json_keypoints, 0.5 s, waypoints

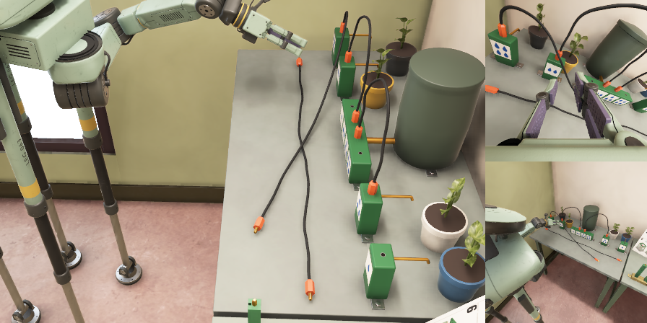R 648 354 163, 87 18 -46, 38 -84 39, 30. Base. Camera 939 -894 905, -25 70 -67, 95 33 -1
{"arm": {"points": [543.4, 331.4, 218.2, 638.0, 374.6, 153.3, 657.2, 332.5, 172.6]}, "base": [0.0, 0.0, 0.000]}

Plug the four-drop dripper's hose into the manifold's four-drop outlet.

{"arm": {"points": [601.4, 132.4, 241.4, 652.7, 165.3, 134.9, 689.1, 136.2, 155.7]}}
